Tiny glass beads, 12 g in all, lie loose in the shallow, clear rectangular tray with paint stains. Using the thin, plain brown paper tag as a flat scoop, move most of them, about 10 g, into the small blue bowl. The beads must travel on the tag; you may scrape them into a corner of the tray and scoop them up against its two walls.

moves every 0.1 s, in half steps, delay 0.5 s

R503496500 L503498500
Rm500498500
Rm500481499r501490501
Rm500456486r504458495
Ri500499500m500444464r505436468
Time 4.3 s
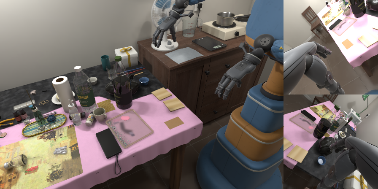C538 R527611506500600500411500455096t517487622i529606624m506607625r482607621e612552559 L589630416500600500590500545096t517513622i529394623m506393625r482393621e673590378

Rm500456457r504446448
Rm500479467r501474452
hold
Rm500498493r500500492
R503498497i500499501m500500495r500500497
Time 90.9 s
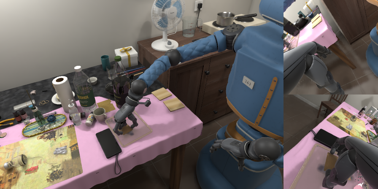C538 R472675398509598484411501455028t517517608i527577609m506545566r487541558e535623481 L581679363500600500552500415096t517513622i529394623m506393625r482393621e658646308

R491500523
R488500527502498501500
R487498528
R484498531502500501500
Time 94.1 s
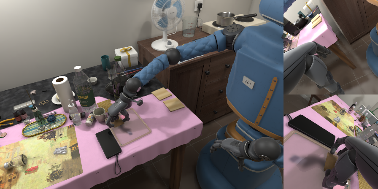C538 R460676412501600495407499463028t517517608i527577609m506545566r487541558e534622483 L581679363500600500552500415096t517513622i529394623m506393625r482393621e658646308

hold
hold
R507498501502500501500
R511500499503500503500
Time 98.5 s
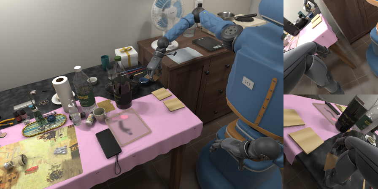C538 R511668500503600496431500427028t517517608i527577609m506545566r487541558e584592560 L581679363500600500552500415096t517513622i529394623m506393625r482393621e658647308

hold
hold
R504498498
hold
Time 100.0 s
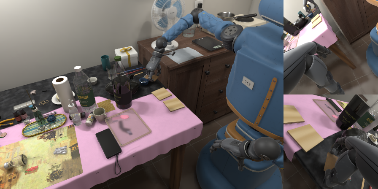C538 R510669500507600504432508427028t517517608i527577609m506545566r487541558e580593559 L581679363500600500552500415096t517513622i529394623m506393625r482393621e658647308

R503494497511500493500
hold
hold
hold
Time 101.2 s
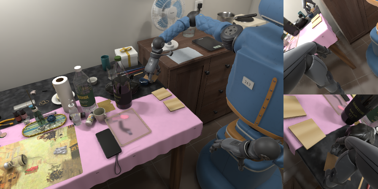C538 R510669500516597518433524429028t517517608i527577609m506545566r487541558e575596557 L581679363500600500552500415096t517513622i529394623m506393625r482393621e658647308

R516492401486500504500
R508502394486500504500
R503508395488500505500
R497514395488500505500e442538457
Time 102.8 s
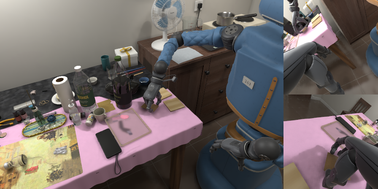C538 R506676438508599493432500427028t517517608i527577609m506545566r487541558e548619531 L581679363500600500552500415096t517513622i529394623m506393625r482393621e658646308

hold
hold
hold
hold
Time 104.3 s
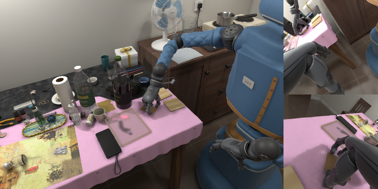C538 R505678436508599492432500427028t517517608i527577609m506545566r487541558e548620530 L581679363500600500552500415096t517513622i529394623m506393625r482393621e658646308

Rt501483502i500503501
Rt501482500i500502500
Rt501480499
R511520509t501478499
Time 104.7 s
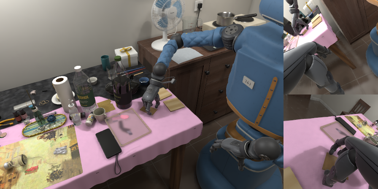C538 R504676436507599492432499427031t517517620i527585622m506544571r487540564e547619529 L581679363500600500552500415096t517513622i529394623m506393625r482393621e658646308

R509518508t501479498
R509514508t501481498
R509510508
R508500506t500494499
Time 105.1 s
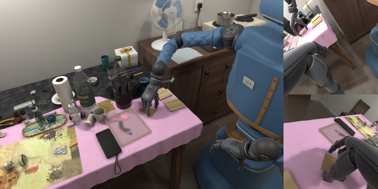C538 R504675435507599492432499426034t517516623i527590625m506544575r487540566e547619529 L581679362500600500552500415096t517513622i529394623m506393625r482393621e658646308

R506488502t499506502
R503462500t499509502i500497500
R502434501t499508502i500499500
R502416501t499504501
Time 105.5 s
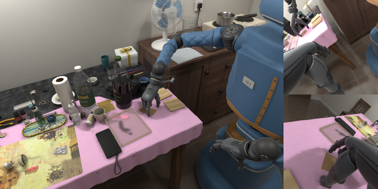C538 R504676436508599493432500427055t518496621i528592625m506544575r487540566e548619530 L581679363500600500552500415096t517513622i529394623m506393625r482393621e658646308

R503412500
R503426500
R503448500
R500472500
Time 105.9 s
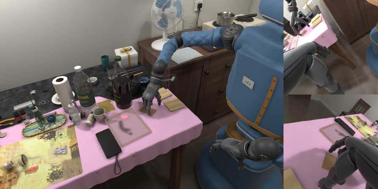C538 R505673436508599492432500427052t518498623i528590625m506544575r487540566e548618530 L581679363500600500552500415096t517513622i529394623m506393625r482393621e658646308

R501488498
hold
hold
hold
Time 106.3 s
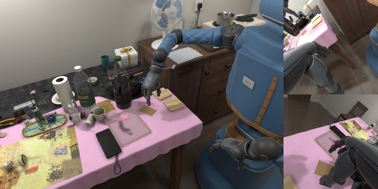C538 R505655437508599492432500427048t517502623i528590625m506544575r487540566e547613531 L581679363500600500552500415096t517513622i529394623m506393625r482393621e658646308

hold
R502500501
hold
hold
R503498500
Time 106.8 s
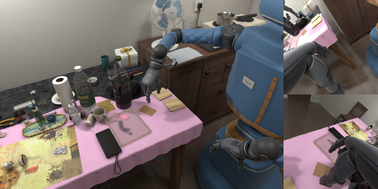C538 R505652436508599492432500427048t517502623i528590625m506544575r487540566e546612530 L581679363500600500552500415096t517513622i529394623m506393625r482393621e658646308

hold
hold
hold
hold
hold
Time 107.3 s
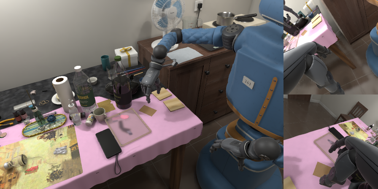C538 R505652436508599492432500427048t517502623i528590625m506544575r487540566e546612530 L581679363500600500552500415096t517513622i529394623m506393625r482393621e658646308

hold
hold
hold
hold
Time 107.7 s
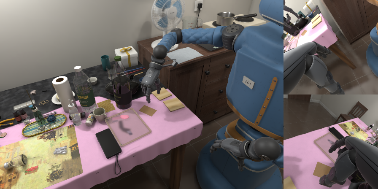C538 R505652436508599493432500427048t517502623i528590625m506544575r487540566e546612530 L581679363500600500552500415096t517513622i529394623m506393625r482393621e658646308

hold
hold
hold
hold
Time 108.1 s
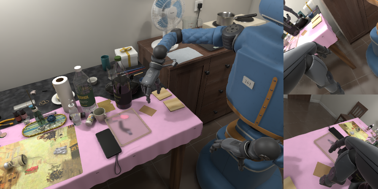C538 R505652436508599493432500427048t517502623i528590625m506544575r487540566e546612530 L581679363500600500552500415096t517513622i529394623m506393625r482393621e658646308

done
